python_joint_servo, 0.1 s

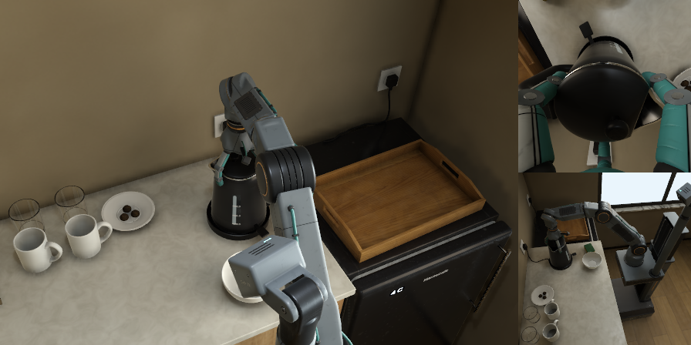R joints 8 38 65 -28 93 -82, 638 -83 191, 0 -1 -100, 68 73 -1, 114, tips 0 -67 148, 56 31 147, -56 31 147. Torso joints 517. Camera -359 382 1267, 63 -33 -70, -44 -90 3
arm.servo_j([0.138, 0.657, 1.128, -0.493, 1.615, -1.437])
arm.gripper.move(0.114)
arm.move_thumb(0.000, -0.067, 0.148)
arm.move_index(0.056, 0.031, 0.147)
arm.move_middle(-0.056, 0.031, 0.147)
torso.move(0.517)

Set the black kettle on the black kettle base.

arm.servo_j([0.137, 0.658, 1.125, -0.496, 1.619, -1.437])
arm.gripper.move(0.100)
arm.move_thumb(0.000, -0.063, 0.149)
arm.move_index(0.051, 0.028, 0.148)
arm.move_middle(-0.051, 0.028, 0.148)
